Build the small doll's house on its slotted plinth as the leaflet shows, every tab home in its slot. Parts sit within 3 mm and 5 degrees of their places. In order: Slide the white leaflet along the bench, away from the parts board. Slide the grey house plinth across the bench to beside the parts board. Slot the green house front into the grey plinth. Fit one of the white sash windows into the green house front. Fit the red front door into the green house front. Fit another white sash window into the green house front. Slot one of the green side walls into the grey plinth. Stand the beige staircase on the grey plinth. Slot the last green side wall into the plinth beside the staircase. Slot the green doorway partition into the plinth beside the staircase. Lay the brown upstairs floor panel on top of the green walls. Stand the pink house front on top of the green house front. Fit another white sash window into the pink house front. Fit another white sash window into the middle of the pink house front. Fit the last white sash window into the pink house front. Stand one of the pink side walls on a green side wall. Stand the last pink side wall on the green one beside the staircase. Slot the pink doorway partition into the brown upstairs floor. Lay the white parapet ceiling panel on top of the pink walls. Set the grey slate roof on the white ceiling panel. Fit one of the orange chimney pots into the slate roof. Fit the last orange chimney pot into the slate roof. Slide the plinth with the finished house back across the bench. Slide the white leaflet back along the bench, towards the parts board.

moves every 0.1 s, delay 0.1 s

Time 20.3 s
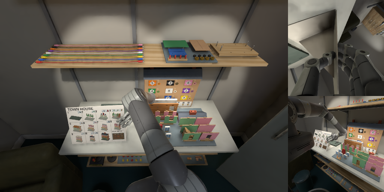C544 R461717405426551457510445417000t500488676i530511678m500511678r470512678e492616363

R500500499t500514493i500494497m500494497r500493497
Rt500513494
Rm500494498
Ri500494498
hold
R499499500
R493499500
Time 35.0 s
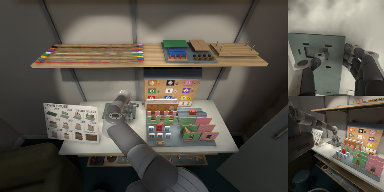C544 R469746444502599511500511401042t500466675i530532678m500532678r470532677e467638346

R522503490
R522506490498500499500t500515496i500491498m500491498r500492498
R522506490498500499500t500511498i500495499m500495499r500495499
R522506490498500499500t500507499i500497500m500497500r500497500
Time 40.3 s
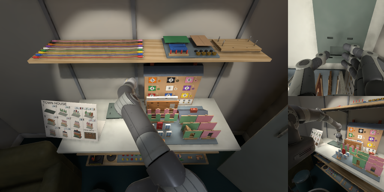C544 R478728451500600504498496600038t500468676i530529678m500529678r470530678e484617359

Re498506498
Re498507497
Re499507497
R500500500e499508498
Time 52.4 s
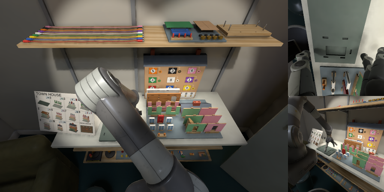C544 R483706391499600501499499600152t500406675i530623658m500591677r470624657e472564325

R501499500500501500500t500505501m500495501
R502494500500506500500t500512500m500487500
R503489501499512499500m500487500
R504487501498515499500t500510499m500489499
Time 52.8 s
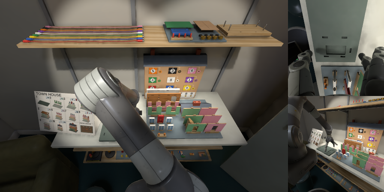C544 R484703391500600500509500600139t500417677i530619662m500579678r470625657e471563323

R504487500498516499500t500508499m500489500
R505486501499516499500t500507500m500488500
R505486501499516499500t500507500m500487500
R505486501498516499500t500507500m500488500e494502495
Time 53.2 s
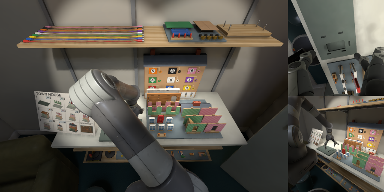C544 R486697391501600498534502594117t500425676i530619662m500565678r470625657e470562320

R505487501498515499500t500508499m500488500
R506488501498516499500t500508499m500488500
R506488502498516500500t500509500m500488500
R506489503498516500500t500509500m500488500
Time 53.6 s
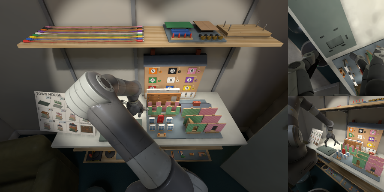C544 R488691392501600495556504583093t500434676i530619662m500551678r470625657e468563319

R507489503497516499500t500510500m500488500
R507490503497516499500t500510500m500488500
R508492504498516500500t500510500m500488500
R509493504497516500500t500510500m500488500
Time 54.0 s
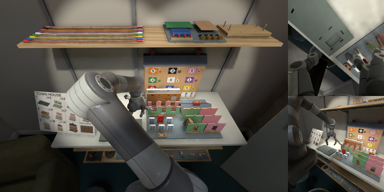C544 R491687393500600491573506568072t500443676i530619662m500539678r470625657e468564320

R509493505497516500500t500511500m500488500
R509495506497515500500t500512500m500488500e499508508
R509496506497515500500t500512500m500490500
R509497507497516500500t500512500m500495500
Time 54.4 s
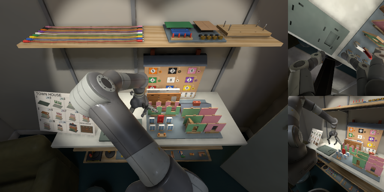C544 R495685395497599487587509548046t500455676i530619662m500525678r470625657e468566323

R510497506497516500500t500512500m500497500
R511497507497516500500t500512500
R511498507497516500500t500512500
R511499508497516501500t500502500m500498500
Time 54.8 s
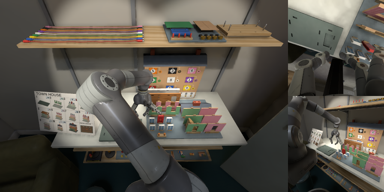C544 R499683398494598484597510524028t500469676i530619662m500520678r470625657e470569328

R510498508497516501500t500505498i500504497m500489496r500498501
R511499507497516500500t500504500i500505495m500499500r500500499
R511499508497515500500t500505500m500502501r500501499
R511499508497515501500i500503497
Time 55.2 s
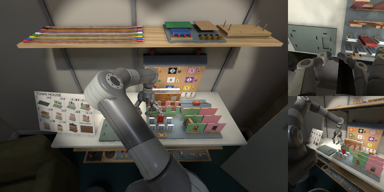C544 R504683401489598481599511498018t500474675i530622659m500515677r470623658e472572334

R512500508497516501500t500502499m500497499r500500501
R512500508497516500500t500502500m500501500r500500501e505511513
R511499508497516500500e505511512
R511500508497516501500
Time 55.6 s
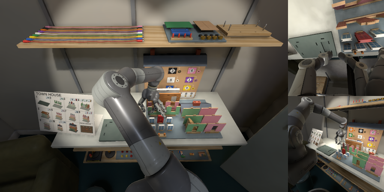C544 R509683405483596480596511473017t500477675i530625657m500517678r470624658e475576339

R512500508497516501500
R512500508497516500500
R511500508497516500500
R511500508497516501500
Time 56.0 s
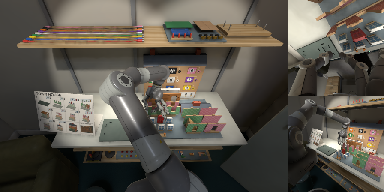C544 R514682408478595480586509449018t500478676i530625657m500519678r470624657e479580345

R512500508497515501500
R512501507496515501500
R511501507496516501500
R511501508497516500500
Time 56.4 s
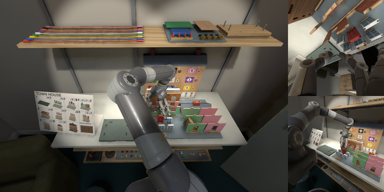C544 R520683412471594481568506427018t500478676i530625657m500519678r470624657e485584351

R512501508497516500500
R511500508497516500500
R512501507497516500500e506511508
R512502506497516501500e506512508
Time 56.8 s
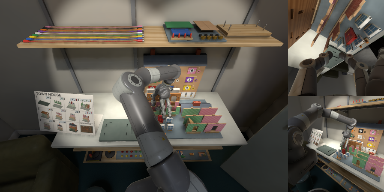C544 R525683416467593484548502412018t500478676i530625657m500519678r470625657e488588355

R512502507497516501500
R513502507497516500500
R512502507497516500500
R512503506497515501500
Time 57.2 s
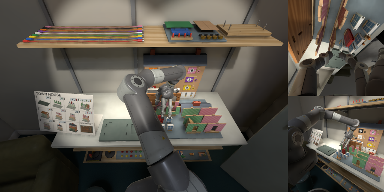C544 R529684419463592488527498404018t500478676i530625657m500519678r470625657e490592357

R512504506497515501500
R512503506497515500500
R509503505498512500500
R505502503499507500500
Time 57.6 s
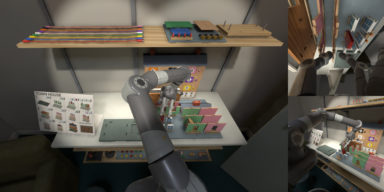C544 R534685422460591492504493400018t500478676i530625657m500519678r470625657e494595360

hold
hold
hold
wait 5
R500508500
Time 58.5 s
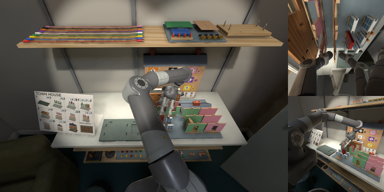C544 R535685422459591493501493400018t500478676i530625657m500519678r470625657e495597361

R500516500
R500518500
R500515500
R500509499
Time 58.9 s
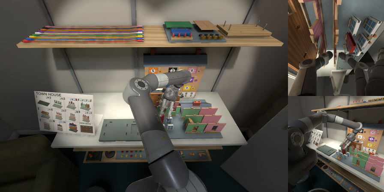C544 R535691422459591493501493400018t500478676i530625657m500519678r470625657e495600362

hold
hold
Rt500504500m500496500
Rm500495500
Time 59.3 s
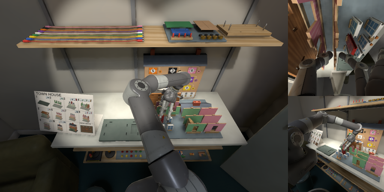C544 R535693422459591493501493400018t500478676i530625657m500519678r470625657e495601362

Rt500504500
Rt500504500m500495500
Rt500504500m500495500
Rt500504500m500495500
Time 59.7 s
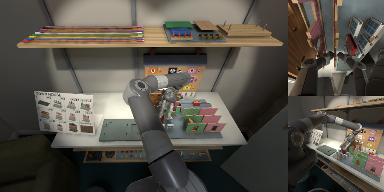C544 R535693422459591493501493400006t500483676i530625657m500513678r470625657e495601362

Rt500504500m500495500
Rt500503499m500494498
Rt500511495i500495505m500481491r500495505
Rt500519490i500493506m500470482r500493506
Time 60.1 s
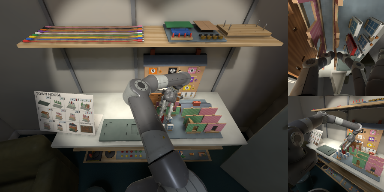C544 R535693422459591493501493400002t500485676i530625657m500510678r470624657e495601362

Rt500522489i500493506m500467480r500493506
Rt500522489i500490508m500467480r500490508
Ri500493505r500493505
Ri500495503r500495503
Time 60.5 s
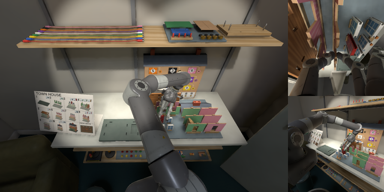C544 R535693422459591493501493400000t500486675i530613667m500509677r470612667e495601362

Ri500497502
R500498500
R500489500
R497479500r500505497
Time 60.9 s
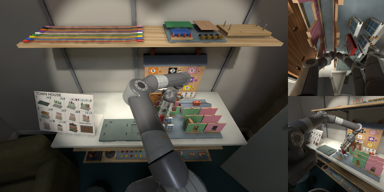C544 R535692422459591493501493400000t500486675i530605672m500509677r470603673e495601362

R485475497500499500500e488486491
R470475494
R458481492
R451488491
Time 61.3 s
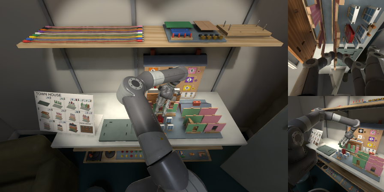C544 R526682420459591493501493400000t500487675i530605672m500509677r470608671e489595358

R449494491
R448498491500499500500e465501475
R448501490e466506475
R448502490e468506474
